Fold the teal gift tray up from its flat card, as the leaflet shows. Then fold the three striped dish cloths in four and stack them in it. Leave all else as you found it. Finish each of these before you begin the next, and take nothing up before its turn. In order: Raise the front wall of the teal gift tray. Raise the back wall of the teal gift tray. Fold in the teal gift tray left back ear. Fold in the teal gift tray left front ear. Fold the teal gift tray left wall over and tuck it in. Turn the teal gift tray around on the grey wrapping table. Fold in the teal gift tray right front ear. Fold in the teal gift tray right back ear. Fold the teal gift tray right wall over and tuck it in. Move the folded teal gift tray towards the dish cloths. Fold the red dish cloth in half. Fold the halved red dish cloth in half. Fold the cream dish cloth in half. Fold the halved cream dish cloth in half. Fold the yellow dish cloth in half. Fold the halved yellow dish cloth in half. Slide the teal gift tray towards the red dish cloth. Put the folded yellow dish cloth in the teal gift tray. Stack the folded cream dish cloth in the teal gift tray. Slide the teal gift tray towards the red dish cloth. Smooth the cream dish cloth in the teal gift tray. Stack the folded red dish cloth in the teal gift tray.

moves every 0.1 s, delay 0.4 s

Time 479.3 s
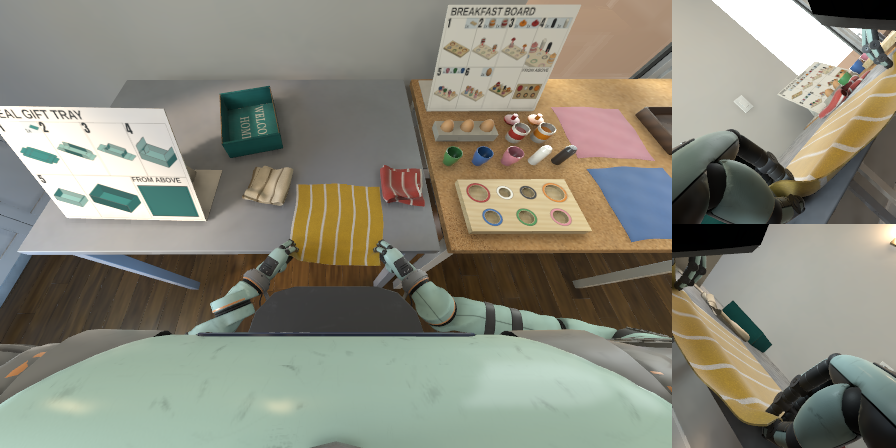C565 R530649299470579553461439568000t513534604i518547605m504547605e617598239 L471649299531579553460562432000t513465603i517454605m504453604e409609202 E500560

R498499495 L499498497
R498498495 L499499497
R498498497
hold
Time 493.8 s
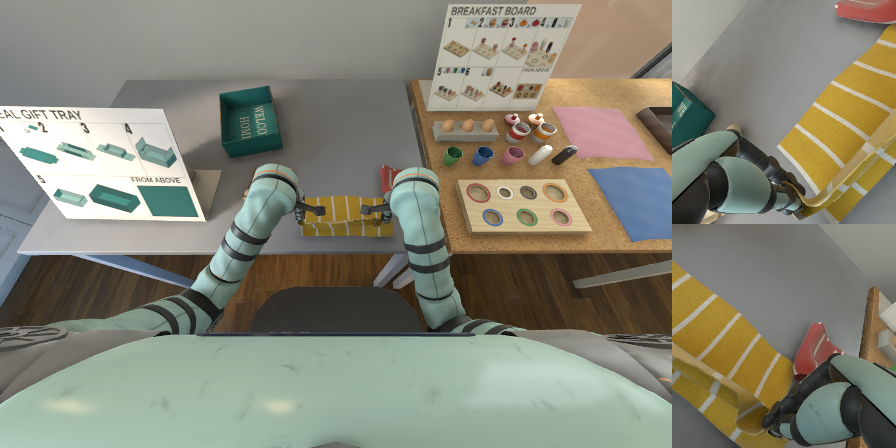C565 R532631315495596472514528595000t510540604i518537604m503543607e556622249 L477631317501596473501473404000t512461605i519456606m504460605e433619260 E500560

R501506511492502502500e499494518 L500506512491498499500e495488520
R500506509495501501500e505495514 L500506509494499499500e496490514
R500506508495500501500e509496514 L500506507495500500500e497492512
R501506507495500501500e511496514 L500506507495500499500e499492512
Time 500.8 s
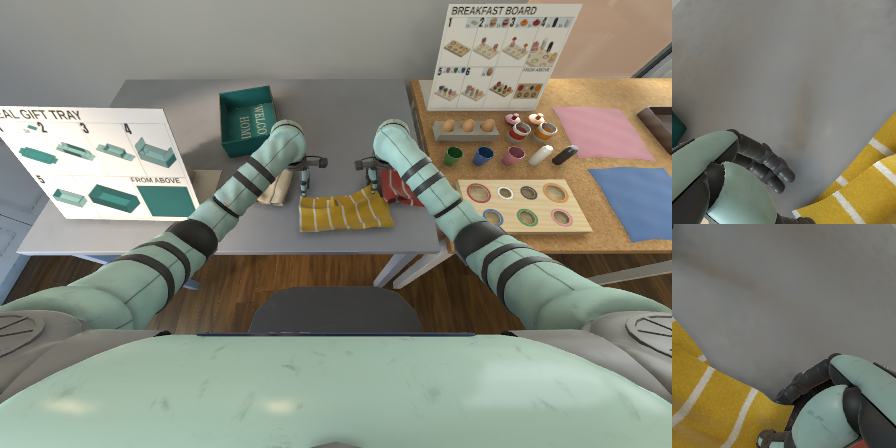C565 R528645349506590457487544589012t513526604i518550605m503550606e571603286 L477643347502590456503456410033t513483604i518438605m503437605e430602287 E500560

R500498499t500506500i500494499m500494500
Ri500495499m500495500
Rt500506500
Rt501510497i499495498m500496498
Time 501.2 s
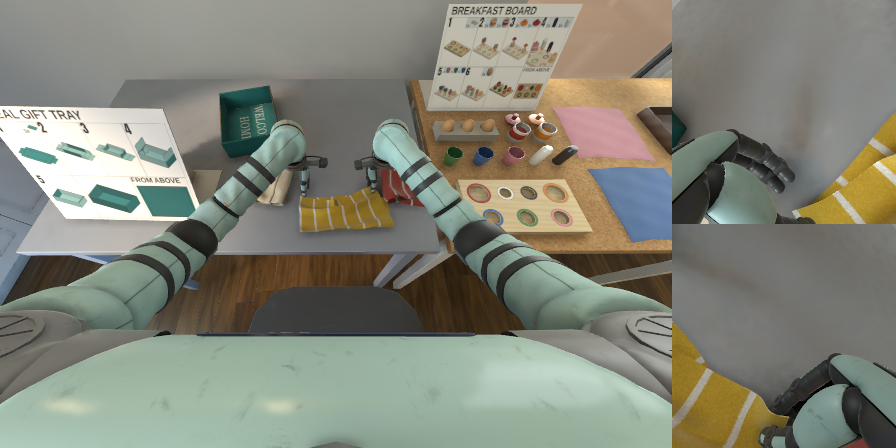C565 R528645349506590457487544589002t512530605i518544606m503544606e570603287 L477643347502590456503456410033t513483604i518438605m503437605e430602287 E500560

Rt502524491i498486494m501490495
Rt504535482i497479489m502486492
Rt505537479i497478487m502486491
Rt505536480
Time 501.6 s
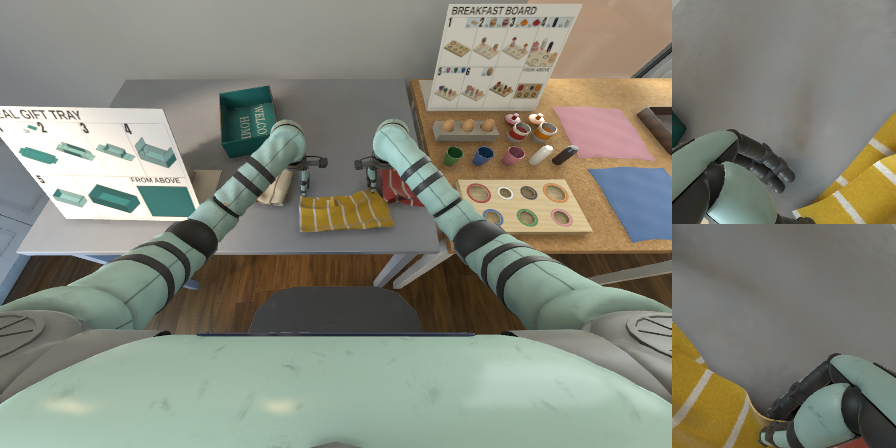C565 R528645349506590457487544589000t512530606i518541605m503541607e570603287 L477643347502590456503456410033t513483604i518438605m503437605e430602287 E500560

hold
Ri497480488m502488493
hold
L500497499501501500500t500498500i500503500m500503500
R502495495502501501500 L499492499504504500500t500496500m500501500
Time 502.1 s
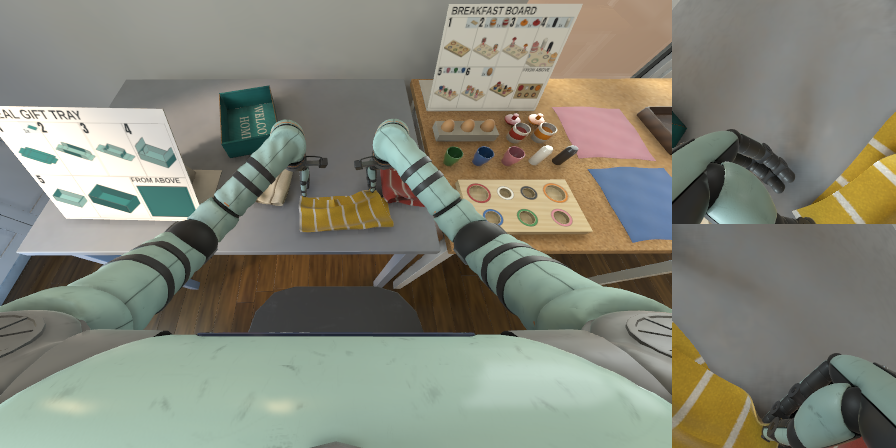C565 R528645349506590457487544589000t513535605i518539605m503538605e570603287 L477643346502590456503456410033t513483604i518438605m503437605e430602287 E500560

R503491491503501501500 L497486500507507500500t501485497i500510498m500505499
R503490489504500501500 L496483500508509500500t500497500i500502500m500501500
R503490489505500500500 L496483500508509499500t500502500i500499500
R503490489504500500500 L496483501508509499500
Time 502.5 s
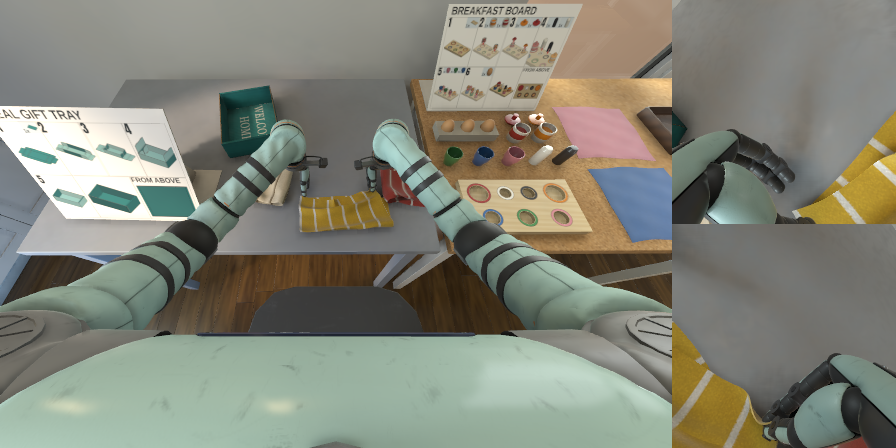C565 R528645349506590457487543589000t512535605i518539604m503538605e571603286 L477643347501590457502457410031t513483604i518439605m503439605e429602287 E500560

R503490489504500501500 L496484500508510499500t500500501i500502500m500502500
R504490487505500501500 L497489496507511499500i500504500m500505500
R505490484506500501500 L498494492506512498500t500497500
R504489482506500501500 L499496489506513497500t500492498i500505499m500503499
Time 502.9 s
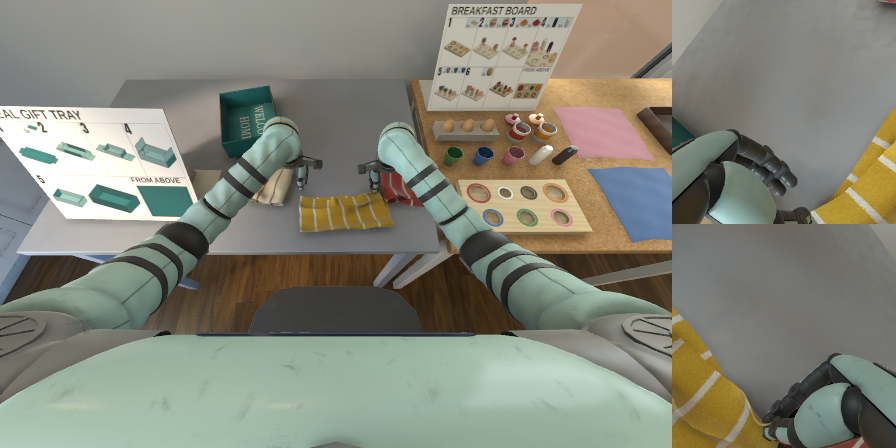C565 R530641345505593463487537592000t512535605i518539604m503538605e575606281 L475636348497595469489469406024t513478604i518442605m503440605e424602286 E500560

R504489482506500500500 L499496489505514497500t500499500i500501500m500501500
R504490483506500500500 L498497489505513498500t500493498i500504499m500502499
R503490483505500501500 L499497490505513497500t501487496i500508498m500505499
R504490483505500501500 L499497490505514497500t500502501i500498501m500500501
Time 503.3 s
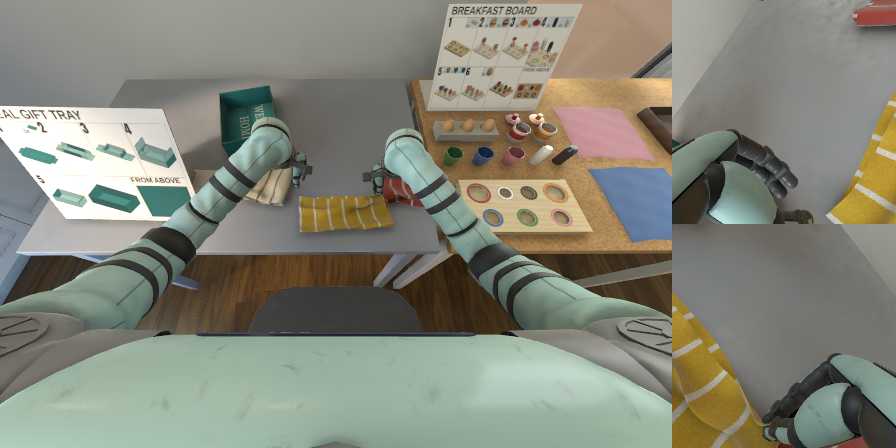C565 R531637339503596472487529595000t512535605i518539604m503538605e580609274 L474633346495598480472479406019t513477604i518445605m503445605e417603282 E500560

R505490483506500501500 L498496490505513498500i500496501
R504490483506500501500 L499496489505513497500
R504490483506500501500 L499497489505514497500t500501501i500501500m500502500
R503494483505500501500 L500499490504514497500t500495499i500504499m500503499
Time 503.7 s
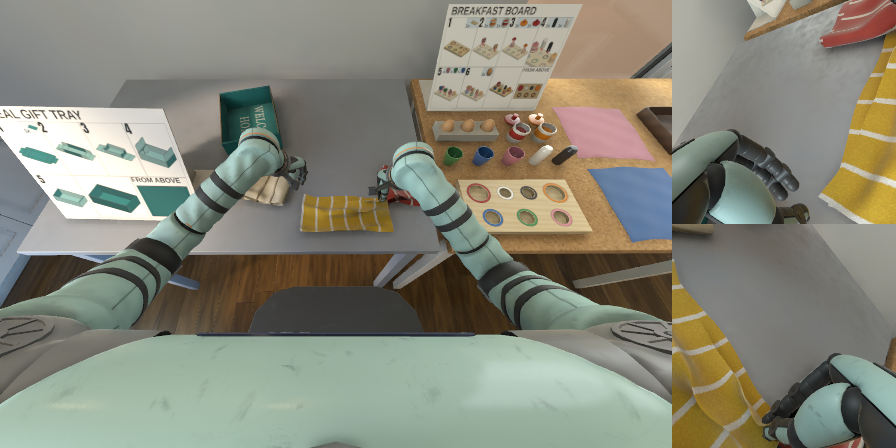C565 R533633332502598480487520597000t512535605i518538604m503538605e584612268 L473632342495599489452488413005t513467602i518451604m503448604e411604277 E500560

R501498483505500501500 L501501491503515496500t500498500i500501500m500502500
R501500483505500500500 L501502491502516496500i500501500
R501499483504500500500 L502502491502516496500
R501499483504500501500 L502503491502515496500
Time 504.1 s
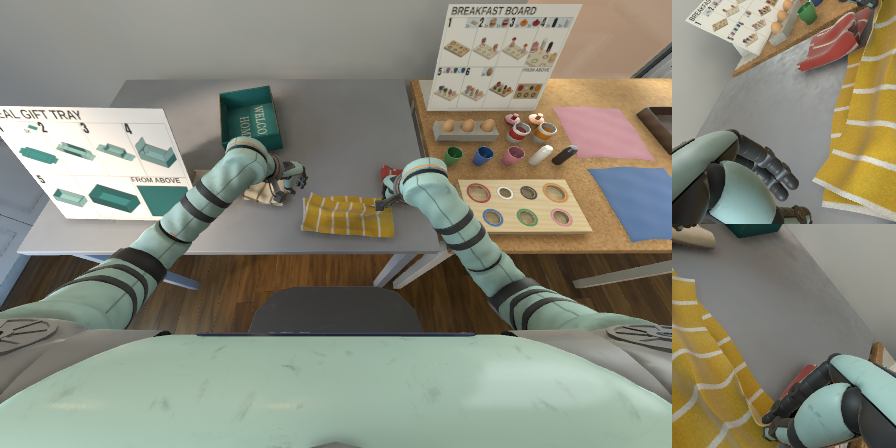C565 R535630326501599489487511598000t512535605i518538604m503538605e587613262 L473631339497600497437496423016t513475605i518446605m503446606e407604274 E500560

R501500482505500501500 L502502491502515496500
R502500482505500501500 L502502492502516496500
R501499483505500501500 L501502492502516496500
R501499483505500500500 L501502491503515496500
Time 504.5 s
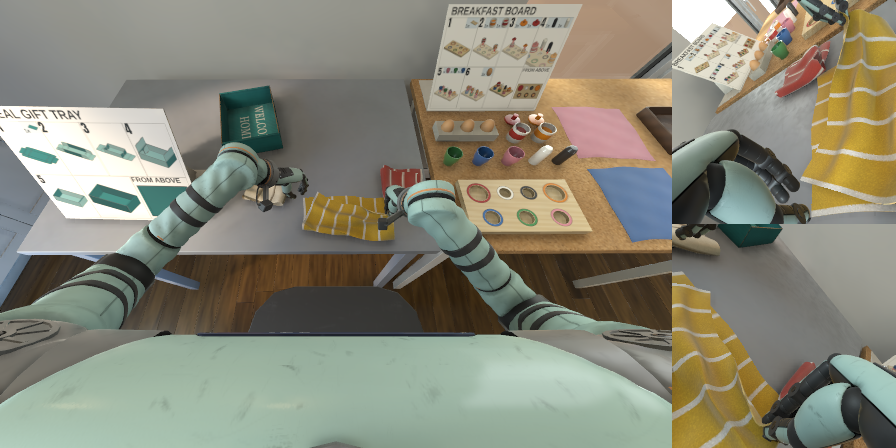C565 R535629319500600496486504599000t512535605i518538604m503538605e591614254 L474632335503600501420503440012t513473604i518449605m503448605e403603271 E500560

R501500484504500500500 L502502492502514496500
R501499490 L501501495501509498500
R500499497501500500500
hold
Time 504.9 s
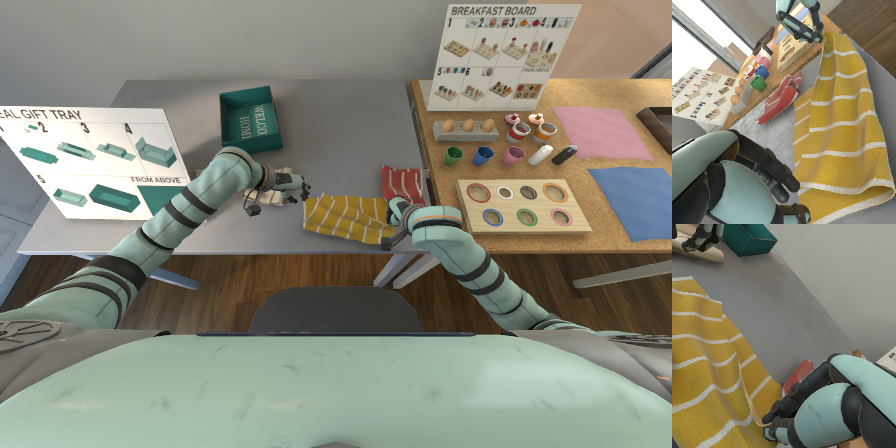C565 R536630311499600505487495599000t512535605i518538604m503538605e595614243 L475634331511599504407511464012t513473605i518449605m503448605e400602269 E500560

R500499499 L500498499500500500500
L500498499
L501499500t500497500i500501501m500503500
L507500506501499497500t500496499i500501500m500502499
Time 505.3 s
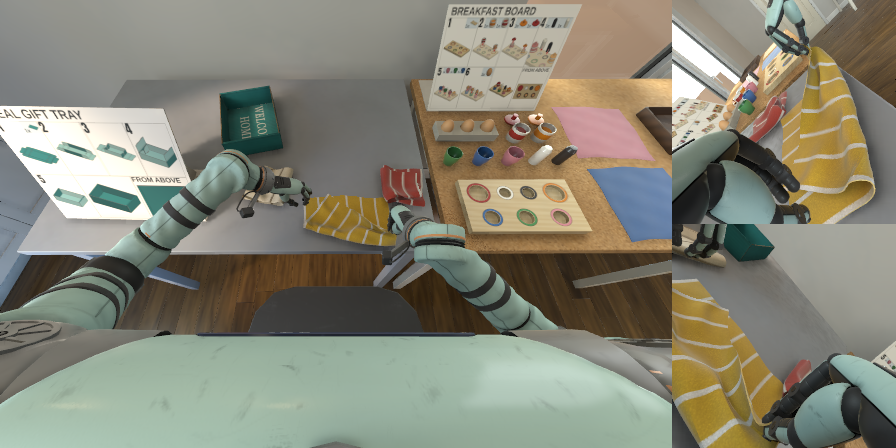C565 R536630308499600508487492599000t512535605i518538604m503538605e596614241 L475634330514599504404514474012t513473605i518449605m503448605e400602270 E500560

L514502513501498495500t501486495i499508497m500505498e517510503
L517502516502497494500t500497499i500503499m500501499e520510504
L517502516502497493500t501490497i500507498m500504499e518508504
L517502515502497493500t502486494i500510496m501506498
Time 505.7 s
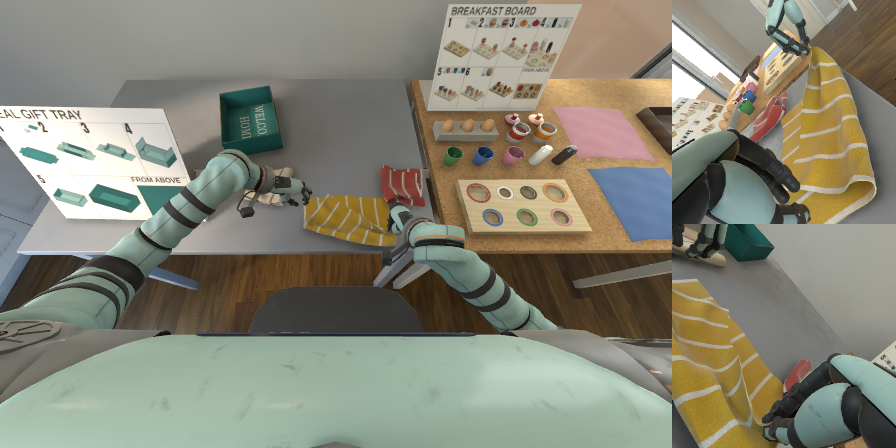C565 R536630308499600508487492599000t512535605i518538604m503538605e596614241 L476635330514599504405515474010t513472605i518449605m503449606e400602270 E500560

L517502515503497494500t502483492i499512495
L516502515503497494500t500508503i500497502m500497502
L516503514502497494500
L513505510t500509503
